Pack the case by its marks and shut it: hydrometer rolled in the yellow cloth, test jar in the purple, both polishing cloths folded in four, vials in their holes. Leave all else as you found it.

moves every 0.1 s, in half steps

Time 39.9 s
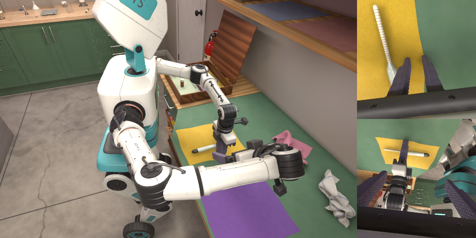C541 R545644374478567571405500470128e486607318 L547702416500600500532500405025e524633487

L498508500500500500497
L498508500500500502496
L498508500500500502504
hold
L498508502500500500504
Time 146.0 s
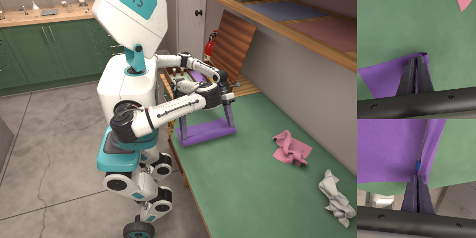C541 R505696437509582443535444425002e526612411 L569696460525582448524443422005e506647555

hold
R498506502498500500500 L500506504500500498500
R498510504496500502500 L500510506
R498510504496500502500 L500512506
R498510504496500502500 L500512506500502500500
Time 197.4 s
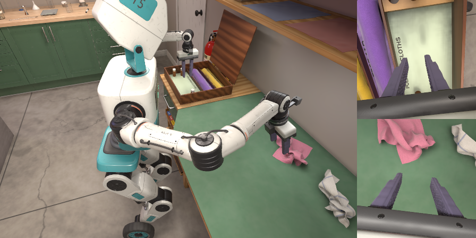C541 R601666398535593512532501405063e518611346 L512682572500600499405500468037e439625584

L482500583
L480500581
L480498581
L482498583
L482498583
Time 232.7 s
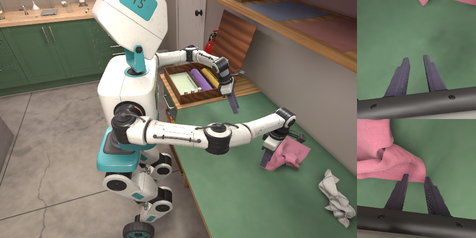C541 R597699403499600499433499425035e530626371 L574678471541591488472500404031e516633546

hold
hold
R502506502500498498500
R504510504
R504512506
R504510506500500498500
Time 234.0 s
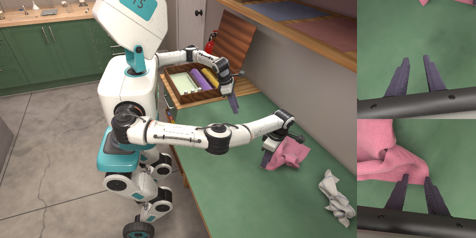C541 R598702404500600499434500425035e530627372 L574678471541591488472500404031e516633546

R500504500
R500504500
R500504500500500500497
R500506500500500500494
hold
hold
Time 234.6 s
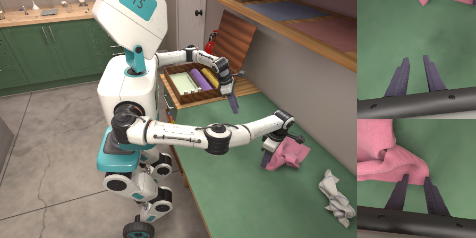C541 R598702404501600500434500425029e530627372 L574678471541591488472500404031e516633546

R500508500
R498508500500500500496
R500508500
R500508500500500502495
R500508502
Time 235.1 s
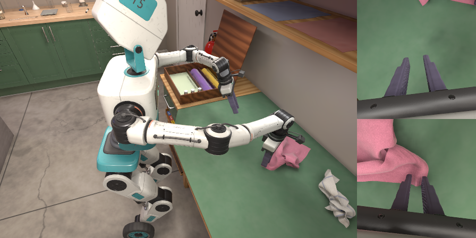C541 R598702404500600500434500425022e530628372 L574678471541591488472500404031e516633546

R500508502500500500495
R502508502
R502508502500500502495
hold
R500510502500498500496
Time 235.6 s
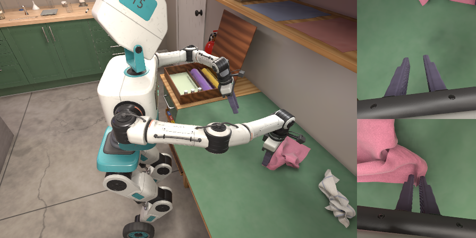C541 R599702405500600500434500425009e530628374 L574678471541591488472500404031e516633546

R502510504
R502508502500500500497
R502510504
hold
R502510504
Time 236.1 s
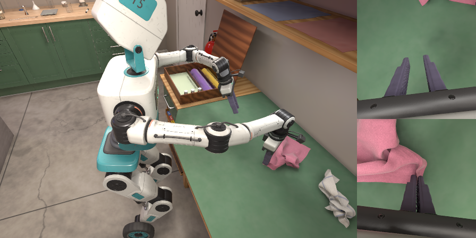C541 R599702405501600500434500425003e530628374 L574678471541591488472500404031e516633546

hold
R502510506
R504510506
hold
R502508506
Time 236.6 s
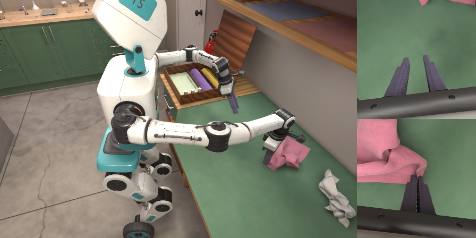C541 R599702405500600499434500425003e531628375 L574678471541591488472500404031e516633546

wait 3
R502500502
R502498502
R500494502
R498490500
R500492500
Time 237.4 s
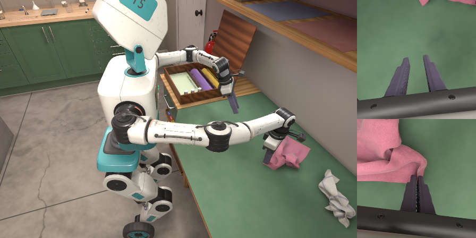C541 R599701406501600500434500425003e531627375 L574678471541591488472500404031e516633546

hold
hold
hold
R500500498506498498500 L514504491498494500500
R498500494512496495500 L529506483494490498500
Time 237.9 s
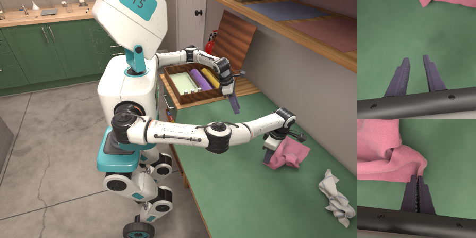C541 R599701405502600503435503424003e530627373 L577678470541590488475498403031e517633545

R498498490516492493500 L541510472490486496500
R496496492520490491500 L551512468488482497500
R496496490524488489500 L558512465486478497500
R495496488524488489500 L562512461484478497500
R496496490522488491500 L562514461484478495500
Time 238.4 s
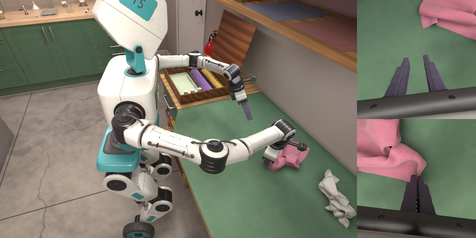C541 R598700403510597523444524421003e525629356 L592681461546588485493486401031e521637535

R496496492518490491500 L562514461486476495503
R498498494514492493500 L564514461486476495500
R498498496510496496500 L564512461484478495500e513506445
R498498498506498500500 L564512463484478495500e511504443
L562512463486476495500e509502438
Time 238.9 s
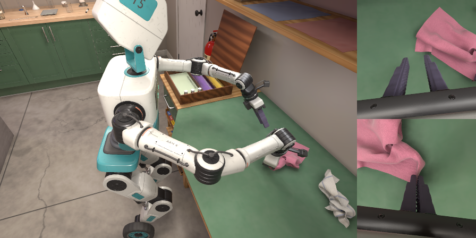C541 R597699401512594533449534421003e521631348 L609685450552584483514473405034e525639519

R500500500500500500500 L558516465486476495500
L553520470486480495500
L545528476490488496500
L537536482
L526534489
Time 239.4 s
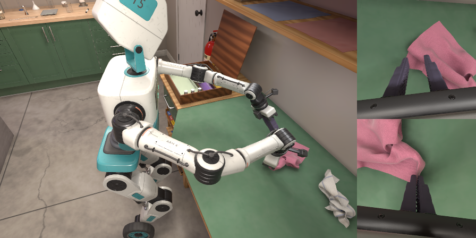C541 R597699401512594532449534421003e521631348 L621693444556581483525465410034e525641503

L516524495
L508512500
hold
hold
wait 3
L500502498
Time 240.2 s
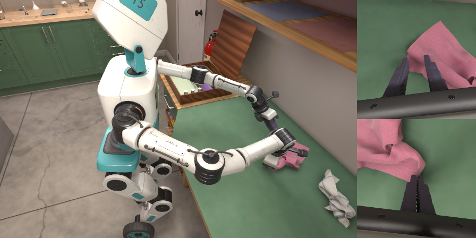C541 R597699401512594532449534421003e521631348 L623695443556581483524464410034e525642500

L500508496
L500514494
L502516496
L502514496
L500508496
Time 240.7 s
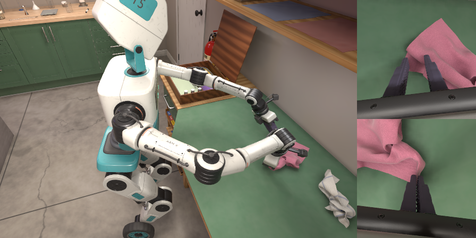C541 R597699401512594532449534421003e521631348 L623698442556581483524464410034e525643498

hold
hold
hold
L500502500
L500504500
L500506500
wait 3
L496508502500500502500
L490510506500500504500
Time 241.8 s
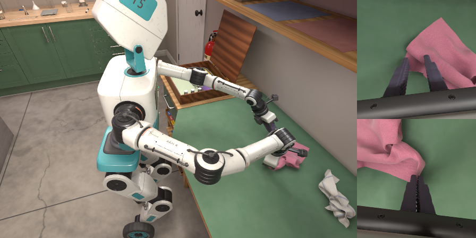C541 R597699401512594532449534421003e521631348 L623699442557581483524465409033e525643498

L480510511498500508500
L471510519499500512500
L465510524499500514500
L463510524499500514500
L463510522501500514500
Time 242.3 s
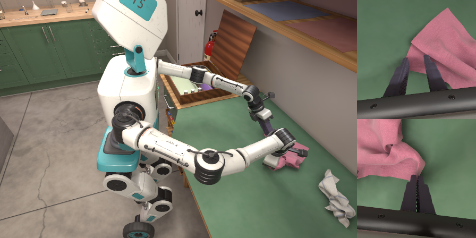C541 R597699401512594532449534421003e521631348 L616699446550585482526465410033e525645506

L461508520501500514500
L459508518499500514500
L459506516499502514500
L459506512499502514500
L460506508499500514500
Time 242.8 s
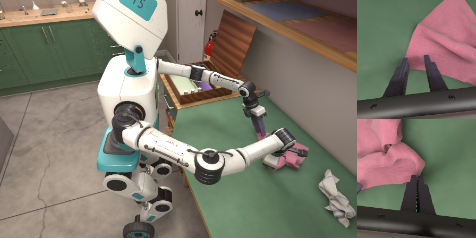C541 R597699401512594532449534421003e521631348 L605699450540590480528467410033e524647514

L460504504499500514500
L458504502501502512500
L458502500501502512500
L460500498499500514500
L462500496499500512500
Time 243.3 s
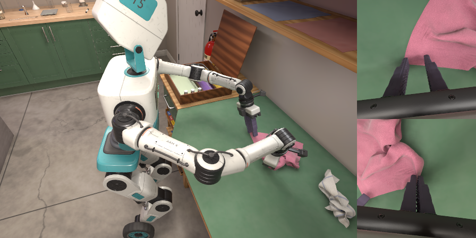C541 R597699401512594532449534421003e521631348 L594700449529593479531470410034e523648517

L464500494498502510500
L461502490499502512500
L461504490499502512500
L463506490498502510500
L472508493498500508500
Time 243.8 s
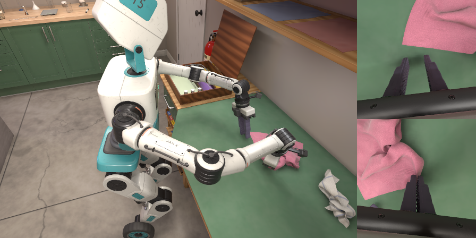C541 R597699401512594532449534421003e521631348 L584700447520595477532472410034e523650518

L482506495
hold
R500502500
hold
hold
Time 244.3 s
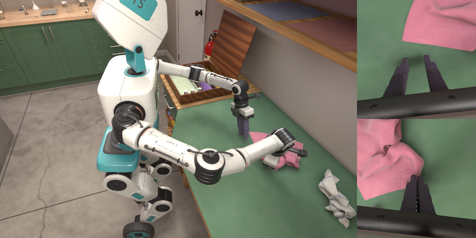C541 R597699401512594532449534421003e521631348 L583701447519595477533472410034e522650519

L506492502506504502500
L514486501512508501500
L524486503516512501500
L528494505518516501500
L532500505518518503500
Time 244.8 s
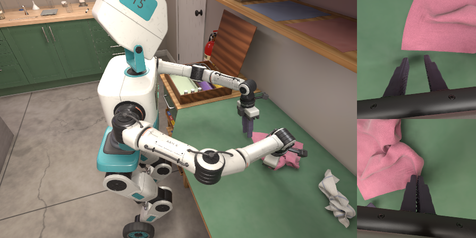C541 R597699401512594532449534421003e521631348 L588698448515598488523485404034e525644510

L532504505518520503500
L530504505518518503500
L528504505516516503500
L522504503512512501500
L514502503508508500500
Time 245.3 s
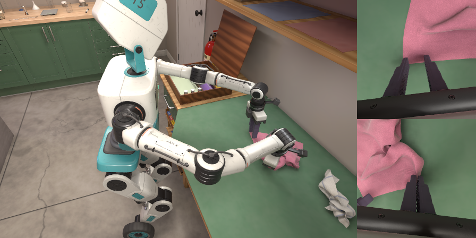C541 R597699401512594532449534421003e521631348 L594700448511599499509498400034e524635490

L508500502
L504500500502500500500
hold
R500500500 L500500500
hold
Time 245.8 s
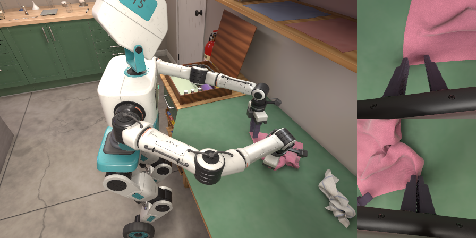C541 R597699401512594532449534421003e521631348 L595699449511599501508500400034e524634486

hold
L502508500500500498500
L504516502500500496500
L502512502
hold
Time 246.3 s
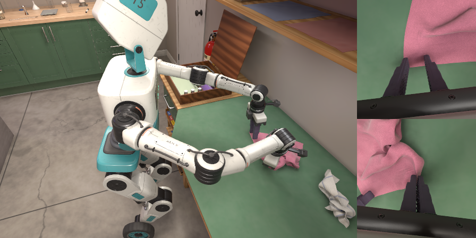C541 R597699401512594532449534421003e521631348 L596702449513599501508500400034e524636488

hold
L500502500
L500504500
L500504500
L502504500
hold
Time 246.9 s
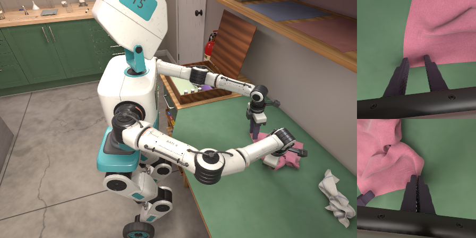C541 R597699401512594532449534421003e521631348 L596702449513599501508500400034e524636488

hold
L502506500500500500496
hold
hold
hold
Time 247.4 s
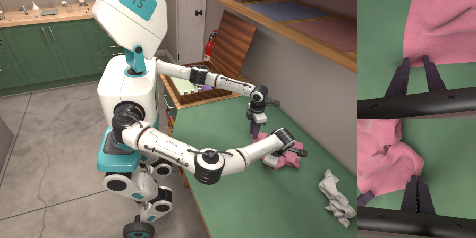C541 R597699401512594532449534421003e521631348 L596702449512599501508500400030e524636487

L500506502500500500497
hold
L500506502500500500497
L500506500
L502506498500500500496
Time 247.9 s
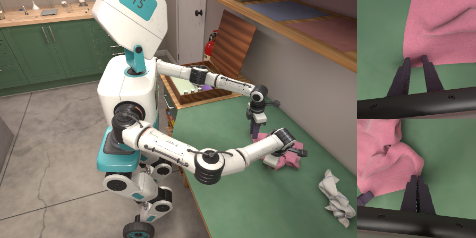C541 R597699401512594532449534421003e521631348 L596702449513599501508500400025e524636488

hold
L500506496500500500495
hold
L500506496500498500495
hold
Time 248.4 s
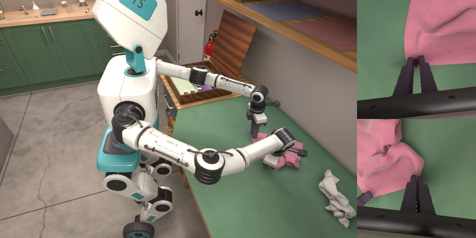C541 R597699401512594532449534421003e521631348 L596702448513599501508500400013e524635487

L502508496500500500496
L502506494
L500506496500500500497
L500506496
L500508498
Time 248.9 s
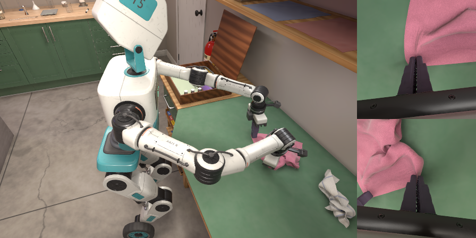C541 R597699402512594532449534421003e521631348 L596702447513599501508500400003e523635485

L500508496
L500506494
hold
L500508494
hold
